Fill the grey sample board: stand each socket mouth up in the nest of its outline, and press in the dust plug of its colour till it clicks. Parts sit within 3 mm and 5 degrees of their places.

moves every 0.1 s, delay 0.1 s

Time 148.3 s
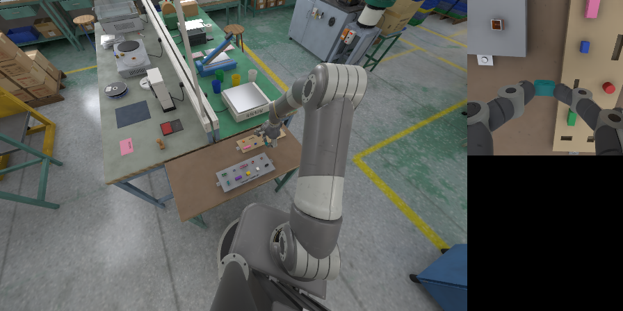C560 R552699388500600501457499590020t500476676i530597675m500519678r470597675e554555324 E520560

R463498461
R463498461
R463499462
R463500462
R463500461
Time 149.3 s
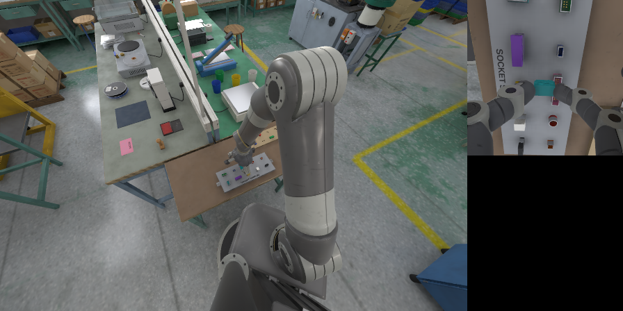C560 R510699345500600501457500590020t500476676i530595676m500519678r470596676e528540306 E520560

R468504467
R474505473
R483507481
R491508489
R497505496
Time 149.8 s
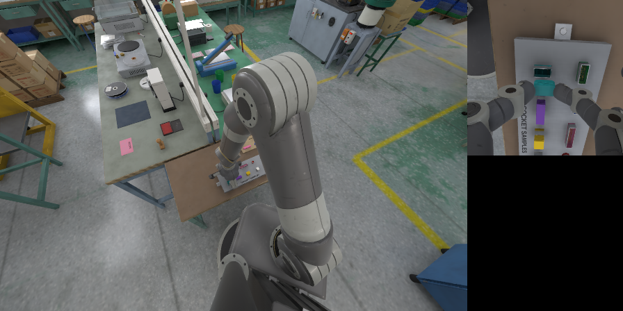C560 R495701329500600501457500590020t500476676i530595676m500519678r470596676e515540300 E520560

R499501500
hold
hold
R500501500
R499503500
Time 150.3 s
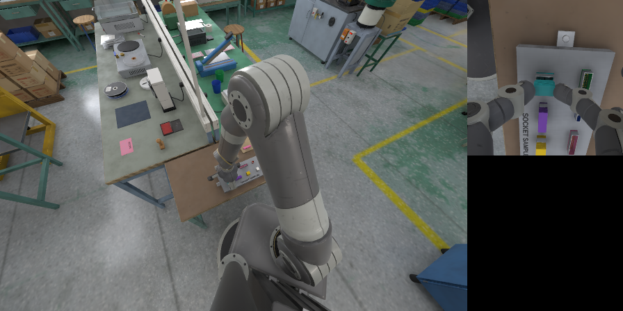C560 R494703328500600500457500590020t500476676i530595676m500519678r470596676e514541300 E520560

R499506500
R500507500
hold
R500501500
hold
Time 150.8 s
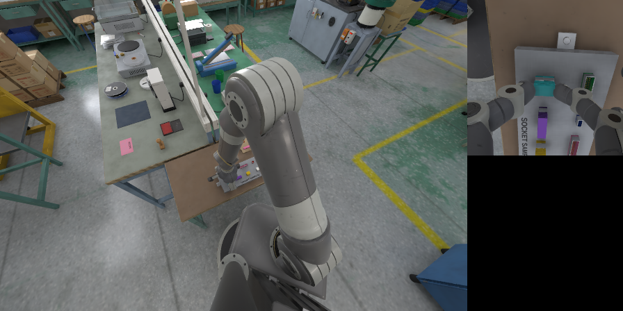C560 R494705328500600500457500590020t500476676i530595676m500519678r470596676e513542302 E520560

hold
Rt500505498m500492497r500499500
Rt500502499m500497499
Rt500499500m500501500r500501500
Rt500498500m500502500r500501500
Rt500497500m500503500
Rt500496500m500504500
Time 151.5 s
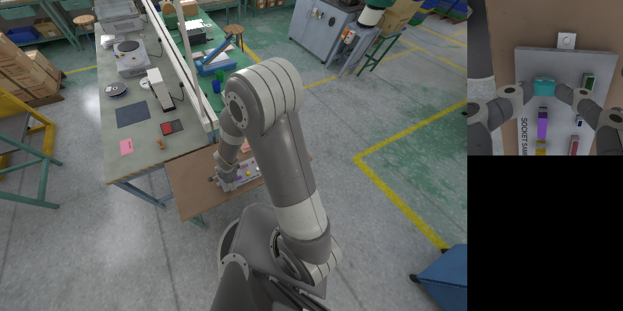C560 R493705328500600500457500590023t500475676i530595676m500521678r470596676e512543302 E520560

Rt500496500i500514493m500505500r500514492
Ri500520489m500504500r500517490
Rt500499500i500519488r500516490
Ri500515489r500514490
R500498500i500511491m500501500r500511492
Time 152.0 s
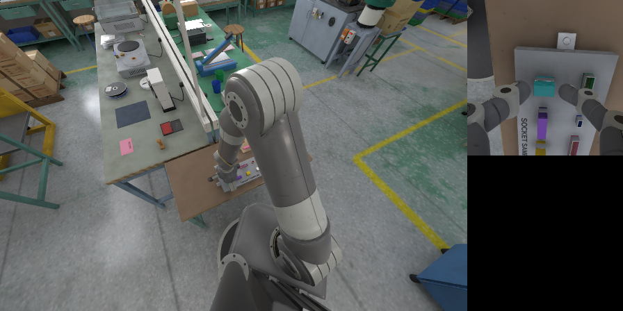C560 R493705328500600500457500590033t500470676i530613666m500527678r470611667e512543302 E520560

R500490500r500509494
R500483502i500504497r500505496
R495488512r500502498
R489498522r500501499
R491504517r500504496
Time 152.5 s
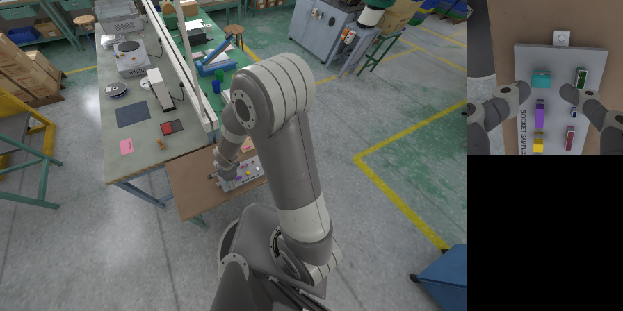C560 R492700330500600501457499590034t500470676i530625657m500528678r470622660e514540300 E520560

R497504505
R501505498
R501507498r500504496
R500510500
R500512501t500498501
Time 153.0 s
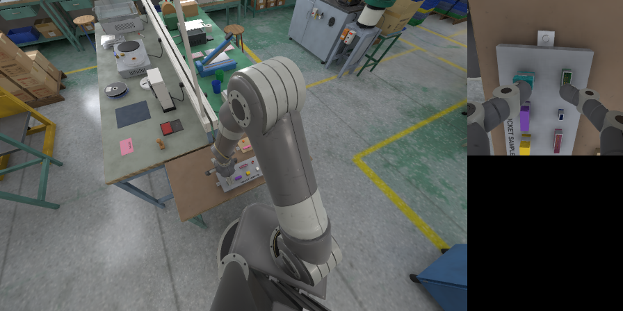C560 R490702334500600500457500590033t500472675i530625657m500528678r470622660e513543303 E520560

R500512500
Rt500497503
Rt500496503
Rt500495504
R500509501
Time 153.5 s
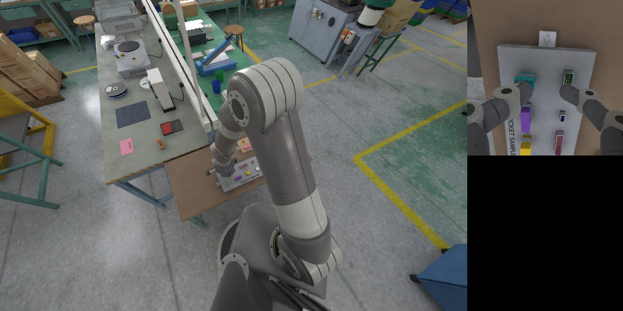C560 R490703334501600498457502590031t500473674i530624657m500528678r470622660e513543304 E520560

R500501501t500494504
R500493501t500494504
R503489507
R507489515t500499500
R511493526t500502498
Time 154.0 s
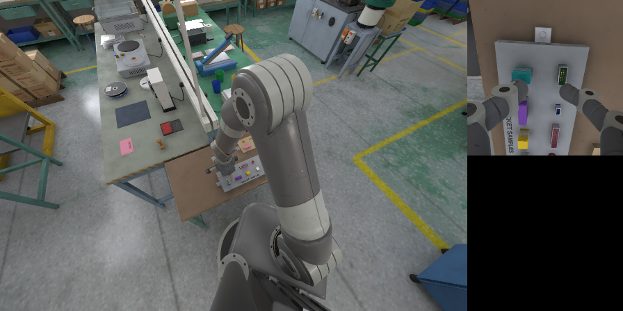C560 R491699337500600500457500590037t500467678i530624657m500528678r470622660e515541302 E520560

R514496536t500503498
R518497544
R520498549
R521499551
R521500551
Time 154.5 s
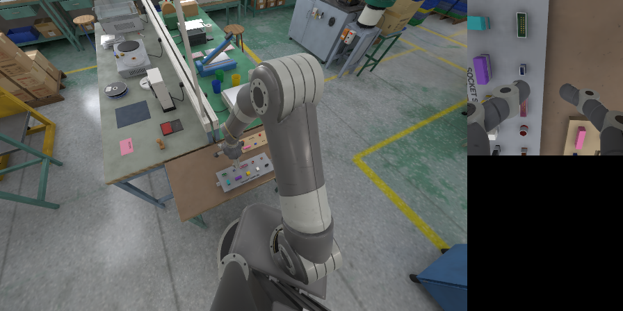C560 R500697359500600500457500590035t500470676i530624657m500528678r470622660e523544310 E520560

R521500551e510518521
R521501551
R520503551
R520505550
R518506544
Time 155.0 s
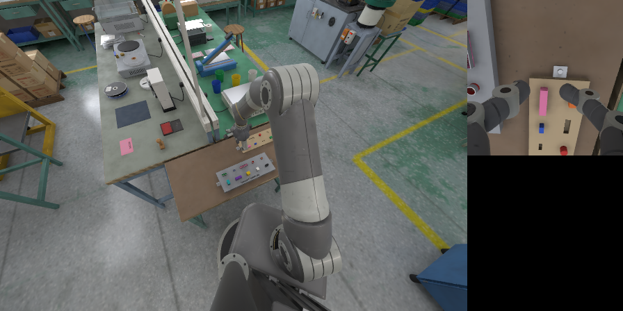C560 R512698387500600499456501590035t500470676i530624657m500528678r470622660e530555322 E520560

R514507536
R510508525
R506508515
R503504506
R501501501
